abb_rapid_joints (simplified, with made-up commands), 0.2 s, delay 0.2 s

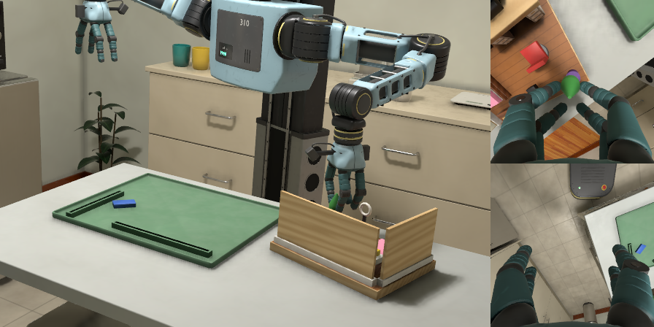R joints 119 51 -99 107 -69 98 146, 432 -196 294, 0 0 -100, 0 100 0, 112, tips 19 -66 131, 19 66 131, -19 66 131, -19 -66 131. L joints 91 127 -106 124 -100 80 -116, 213 513 76, -4 1 -100, -41 -91 1, 25, tips 19 18 131, 19 -23 132, -19 -15 130, -19 14 131. Torso joints 708. Base. Camera 1240 1401 577, -61 -73 -31, -78 63 6
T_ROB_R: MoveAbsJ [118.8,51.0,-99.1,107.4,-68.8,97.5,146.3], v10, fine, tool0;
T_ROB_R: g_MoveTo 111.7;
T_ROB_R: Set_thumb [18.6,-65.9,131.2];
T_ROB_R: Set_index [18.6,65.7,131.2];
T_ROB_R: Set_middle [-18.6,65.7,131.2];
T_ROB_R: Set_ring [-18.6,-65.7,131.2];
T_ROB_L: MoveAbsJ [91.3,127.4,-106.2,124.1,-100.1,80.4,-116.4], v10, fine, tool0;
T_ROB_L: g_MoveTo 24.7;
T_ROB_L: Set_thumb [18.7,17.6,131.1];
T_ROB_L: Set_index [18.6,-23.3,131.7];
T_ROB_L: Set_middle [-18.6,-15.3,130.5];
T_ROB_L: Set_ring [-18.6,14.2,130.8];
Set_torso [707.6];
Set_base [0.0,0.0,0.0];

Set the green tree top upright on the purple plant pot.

T_ROB_L: MoveAbsJ [91.3,127.5,-106.2,124.2,-100.2,80.4,-116.4], v10, fine, tool0;
T_ROB_L: g_MoveTo 21.0;
T_ROB_L: Set_thumb [18.7,16.1,130.7];
T_ROB_L: Set_index [18.6,-20.8,131.3];
T_ROB_L: Set_middle [-18.6,-15.3,130.4];
T_ROB_L: Set_ring [-18.6,14.2,130.7];
